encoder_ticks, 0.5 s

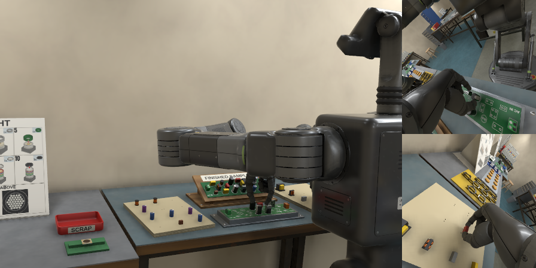R joints 101 30 -109 92 72 -103 143, 523 -232 844, 0 0 -100, 14 -99 0, 5, tips 15 31 124, 16 59 125, 7 44 67, -10 40 60, -21 40 54. L joints 87 30 -86 86 120 -81 -79, 430 57 865, -2 -1 -100, 67 74 -3, 16, tips 15 -26 124, 15 -68 126, 6 -44 72, -10 -41 65, -22 -40 58. Torso joints 233. Camera -658 727 1301, 90 -38 -19, -38 -92 6
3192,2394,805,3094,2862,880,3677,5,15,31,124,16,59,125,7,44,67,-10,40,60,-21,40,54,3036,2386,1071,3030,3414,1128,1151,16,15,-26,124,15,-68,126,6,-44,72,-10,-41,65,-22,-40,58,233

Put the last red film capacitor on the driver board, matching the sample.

3207,2397,816,3098,2873,864,3669,0,17,48,118,19,42,119,7,44,63,-10,41,57,-22,41,51,3053,2384,1083,3031,3427,1109,1160,15,15,-26,124,15,-68,126,6,-44,73,-10,-40,66,-21,-39,60,233
